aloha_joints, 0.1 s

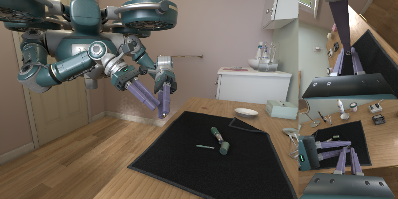R joints 57 -3 -62 89 -149 68 47, 414 168 163, 51 59 -63, 56 -78 -28, 13. L joints 10 41 -6 124 -135 65 -57, 429 192 142, 75 -35 -57, -65 -21 -73, 20. Torso joints 480. Camera 829 5 291, -91 33 -25, 33 94 0
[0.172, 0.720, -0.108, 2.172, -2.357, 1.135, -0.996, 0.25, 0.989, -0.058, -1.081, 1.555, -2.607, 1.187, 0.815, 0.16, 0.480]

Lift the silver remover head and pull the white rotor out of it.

[0.171, 0.719, -0.108, 2.172, -2.357, 1.135, -0.996, 0.18, 0.989, -0.064, -1.083, 1.539, -2.609, 1.177, 0.811, 0.16, 0.480]
